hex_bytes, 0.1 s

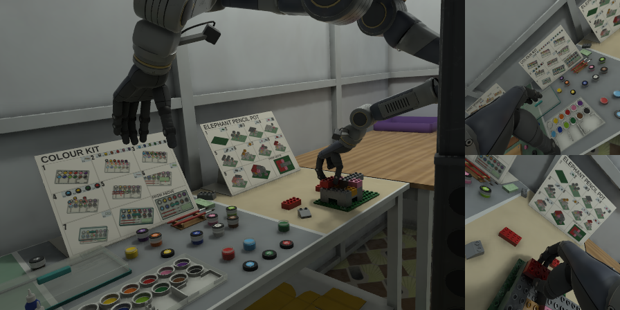R 289 346 1114, -1 100 0, -65 -1 76, 26, tips 15 27 124, 24 68 125, 7 68 125, -10 43 56, -22 42 51. L -149 92 629, 0 100 0, 66 0 -75, 96, tips 15 12 123, 21 -106 124, 4 -106 125, -13 -107 122, -28 -104 102. Base. Camera 422, -2 21 98, 100 9 0

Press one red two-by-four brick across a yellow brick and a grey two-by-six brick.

7F87F7819800800800E40800800800800800800800800800800800800800800800800800800800800800000800800800800800800800800800800800800800800800800800800
